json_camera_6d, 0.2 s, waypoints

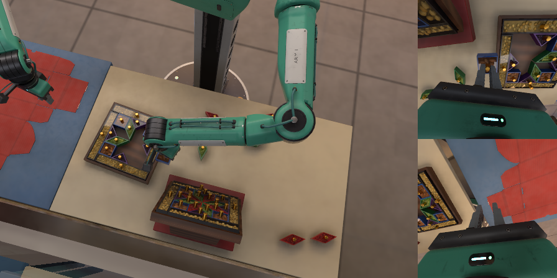R -566 -140 1066, -5 33 94, -90 -41 10, 24. L -154 48 1066, -5 32 95, -86 -50 13, 11. Base. Camera 1139, 5 -33 -94
{"right": {"position": [-0.566, -0.140, 1.066], "rotation": [-0.423, 0.846, -0.324, -0.905, -0.415, 0.099], "gripper": 0.024}, "left": {"position": [-0.154, 0.048, 1.066], "rotation": [-0.515, 0.803, -0.299, -0.856, -0.500, 0.130], "gripper": 0.011}, "base": [0.000, 0.000, 0.000]}

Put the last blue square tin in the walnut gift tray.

{"right": {"position": [-0.566, -0.140, 1.066], "rotation": [-0.423, 0.846, -0.324, -0.905, -0.414, 0.100], "gripper": 0.024}, "left": {"position": [-0.208, 0.049, 1.062], "rotation": [-0.522, 0.797, -0.305, -0.851, -0.508, 0.129], "gripper": 0.000}, "base": [0.000, 0.000, 0.000]}
